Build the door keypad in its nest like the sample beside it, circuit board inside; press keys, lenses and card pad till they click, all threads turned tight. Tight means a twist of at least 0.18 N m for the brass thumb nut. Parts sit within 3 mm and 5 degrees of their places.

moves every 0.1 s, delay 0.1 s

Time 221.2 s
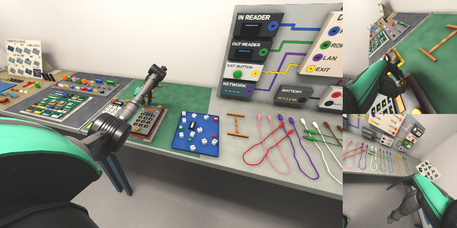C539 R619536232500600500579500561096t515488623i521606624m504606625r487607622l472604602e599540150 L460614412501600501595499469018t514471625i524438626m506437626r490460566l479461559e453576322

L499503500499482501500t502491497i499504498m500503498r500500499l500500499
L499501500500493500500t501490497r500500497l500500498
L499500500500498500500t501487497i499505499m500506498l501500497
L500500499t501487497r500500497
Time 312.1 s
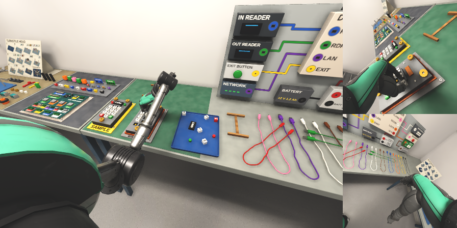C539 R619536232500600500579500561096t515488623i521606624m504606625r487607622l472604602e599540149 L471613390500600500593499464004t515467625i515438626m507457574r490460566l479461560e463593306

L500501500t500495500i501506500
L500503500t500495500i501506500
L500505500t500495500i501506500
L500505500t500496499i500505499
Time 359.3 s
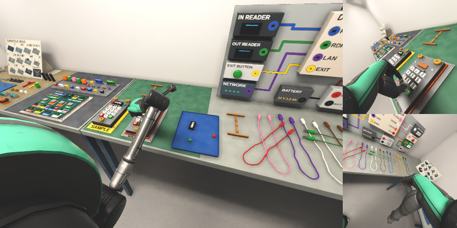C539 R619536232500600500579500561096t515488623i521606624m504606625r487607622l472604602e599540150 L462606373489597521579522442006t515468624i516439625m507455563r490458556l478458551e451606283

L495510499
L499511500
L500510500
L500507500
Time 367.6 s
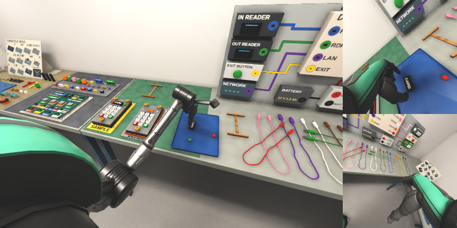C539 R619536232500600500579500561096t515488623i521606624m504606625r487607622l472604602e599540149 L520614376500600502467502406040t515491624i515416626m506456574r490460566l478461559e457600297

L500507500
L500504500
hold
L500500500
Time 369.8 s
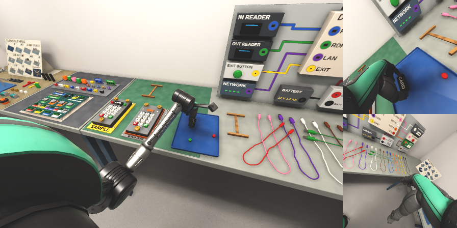C539 R619536232500600500579500561096t515488623i521606624m504606625r487607622l472604602e599540149 L520616377501600502466503406031t515487624i515425625m506456569r490460561l479460555e457601296

L469472514499473500500
L460489518499466500500m500500497r500499497l500499498
L456499520500462500500
L455500520500460500500m500500497l500499498
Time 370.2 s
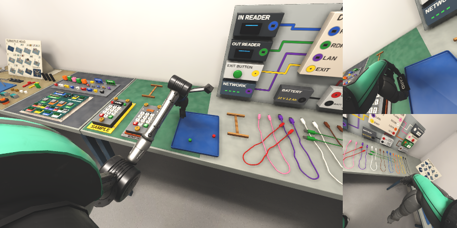C539 R619536232500600500579500561096t515488623i521606624m504606625r487607622l472604602e599540150 L506606383501600502507502400031t515487624i515425625m506456565r490460558l478459553e459598299

L455500520500460501500
L455500520500461501500m500499498r500499499e506488515
L455500520500461501500e505485518
L455499520500461500500e507483520
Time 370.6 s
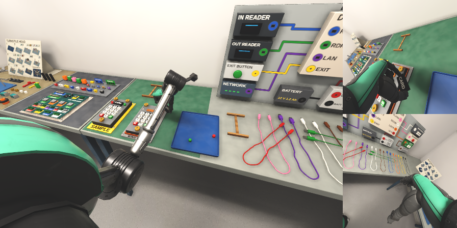C539 R619536232500600500579500561096t515488623i521606624m504606625r487607622l472604602e599540150 L487606392499600502560502420032t515487624i515425625m506455563r490459557l478459551e462595303

L457499519500462500500r500498499e508481521
L461500517500466500500
L471502512500475501500
L482505507500485501500
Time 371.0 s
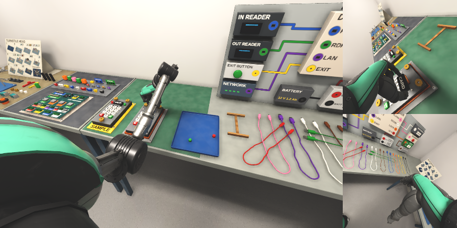C539 R619536232500600500579500561096t515488623i521606624m504606625r487607622l472604602e599540149 L470606399499600501592502460032t515487624i515425625m506455562r490457556l478459551e465587312

L491508503500492501500
L497510502500497500500
L500510501
L500509500
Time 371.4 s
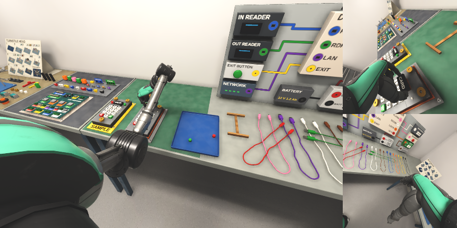C539 R619536232500600500579500561096t515488623i521606624m504606625r487607622l472604602e599540150 L467609400498600501595502470032t515487624i515425625m506455562r490457556l478459551e465585314

L500506500
L500504500
hold
hold
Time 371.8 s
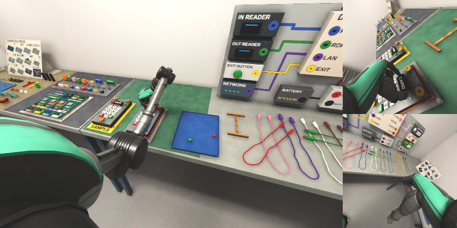C539 R619536232500600500579500561096t515488623i521606624m504606625r487607622l472604602e599540150 L467612400498600501595502470032t515487624i515425625m506455562r490457556l478459551e465586313

L500500500
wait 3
L499502499
L499504499
L499505499
L500504500
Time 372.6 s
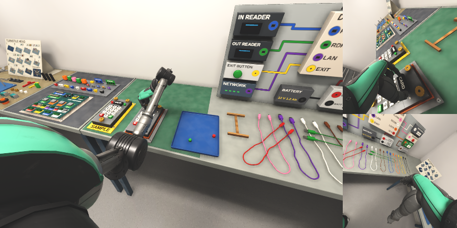C539 R619536232500600500579500561096t515488623i521606624m504606625r487607622l472604602e599540150 L466613400498600501595502470032t515487624i515425625m506455562r490457556l478459551e465586313

L500504500
L500504500
L500504500
L500503500t500488498i501511498
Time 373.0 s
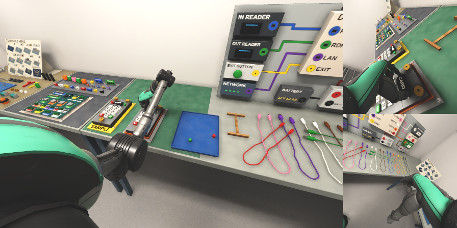C539 R619536232500600500579500561096t515488623i521606624m504606625r487607622l472604602e599540150 L466615400498600501595502470032t515487624i515425625m506455562r490457556l478459551e465587312

Lt500496500i500504500
L500500500t500501500i500499500
L500498500t500501500i500499500
L500496500t500502500i500498500
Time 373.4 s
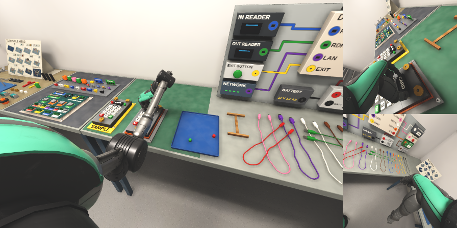C539 R619536232500600500579500561096t515488623i521606624m504606625r487607622l472604602e599540150 L466616400498600501595502470034t515488624i515423625m506455562r490457556l478459551e465587312

L501491500500500499500t500502500i500498500
L502488500499500498500t500503500i500497500
L501491500499500498500t500502500i500498500
Lt500499500i500497500m500501505r500502504l500501501
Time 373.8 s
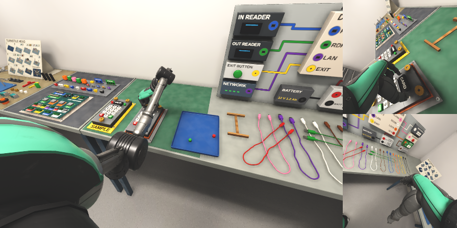C539 R619536232500600500579500561096t515488623i521606624m504606625r487607622l472604602e599540150 L467612400500600500595500470038t515490624i515421625m506455562r490457556l478459551e465586313

Lm500502507r500501504l501502505
Lm500501508r500502507l500501504
L501498500t500497500i500503500m500500508r500501508l501501507
L504489498500502500500t500492500i500509500r500501506
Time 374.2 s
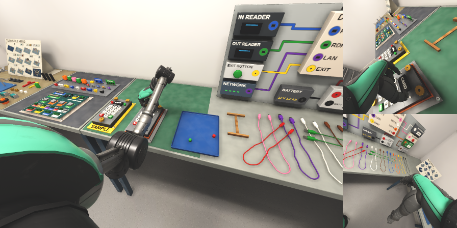C539 R619536232500600500579500561096t515488623i521606624m504606625r487607622l472604602e599540149 L467612400500600500595500470037t515489624i515419625m506457570r490459562l478460555e466585313

L510480494500506500500t500488500i500512500m500500503
L526485486501517500500t500489500i500512500
L542496477501528501500t500490500i500506500
L552503471501535501500t500497500i500505500
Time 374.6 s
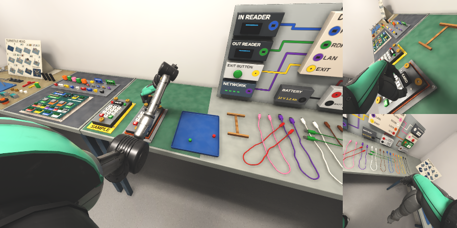C539 R619536232500600500579500561096t515488623i521606624m504606625r487607622l472604602e599540149 L475606396500600501589500454019t515478624i515431626m506456574r490460566l479461560e466587312

L555504470501537500500t500497500e495522474
L556505469501537500500t500499500e493518477
L555505470501537500500t501493498i501507498m500500499r500500499l500500499e486512486
L555505469501538500500t500499500i500502500m499500500r499500500l500501500e486509490
